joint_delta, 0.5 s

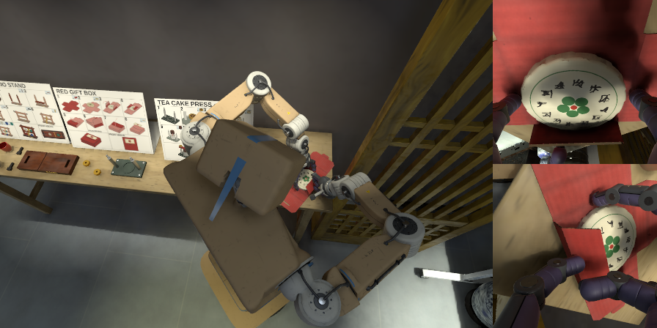R joints 89 6 -111 91 -43 -3 90, 374 29 44, 5 44 -90, 11 89 44, 0, tips 0 2 145, 0 12 108. L joints 91 21 -117 101 -45 -5 0, 380 98 17, 7 -31 -95, 97 24 0, 108, tips 0 63 146, 0 -62 147. Torso joints 501. Base. Camera -91 -234 1148, 23 42 -88, 82 -56 -5

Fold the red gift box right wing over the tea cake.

R522464492476487531498500t500500501i500501501 L490495495492504494497485t500497500i500506502 T501 B500500500
